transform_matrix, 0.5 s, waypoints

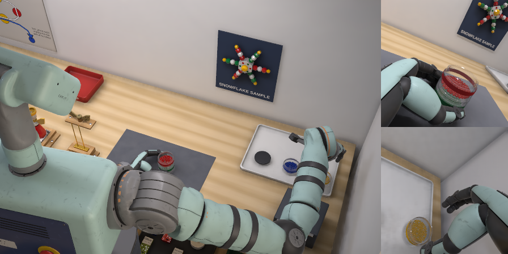R 463 -608 92, 0 1 -100, 77 -63 -1, 66, tips 12 0 104, 18 79 106, 4 78 106. L 405 -140 20, 18 -92 -34, -98 -19 -1, 43, tips 14 -12 104, 19 -67 105, 5 -68 105. Base. Camera -420 -426 1154, 65 16 -74, 23 -97 -1
right matrix: 0.634 0.774 -0.003 0.463 0.774 -0.634 0.009 -0.608 0.005 -0.008 -1.000 0.092; gripper: 0.066; thumb: 0.012 0.000 0.104; index: 0.018 0.079 0.106; middle: 0.004 0.078 0.106
left matrix: 0.055 -0.982 0.180 0.405 -0.333 -0.188 -0.924 -0.140 0.941 -0.009 -0.338 0.020; gripper: 0.043; thumb: 0.014 -0.012 0.104; index: 0.019 -0.067 0.105; middle: 0.005 -0.068 0.105
base: 0.000 0.000 0.000

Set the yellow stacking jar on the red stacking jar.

right matrix: 0.647 0.762 -0.002 0.466 0.762 -0.647 0.001 -0.609 0.000 -0.003 -1.000 0.051; gripper: 0.067; index: 0.018 0.079 0.105
left matrix: 0.061 -0.982 0.179 0.405 -0.331 -0.189 -0.924 -0.140 0.942 -0.003 -0.337 0.018; gripper: 0.028; thumb: 0.018 -0.050 0.091; index: 0.017 -0.042 0.099; middle: 0.004 -0.054 0.102
